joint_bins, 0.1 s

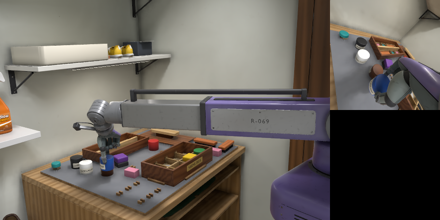R joints -28 88 233 -36 -77 75, 774 270 112, 0 0 -100, 74 -67 0, 25, tips 15 14 122, 15 74 123, 7 32 76, -8 29 69, -16 30 59. Torso joints 694. Base. Camera -205 810 535, 74 -63 -22, -66 -75 -3

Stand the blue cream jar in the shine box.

134 130 118 130 131 120 27 128 128 128 128 128 128 128 128 128 128 128 128 128 129 127 128 128 128 128
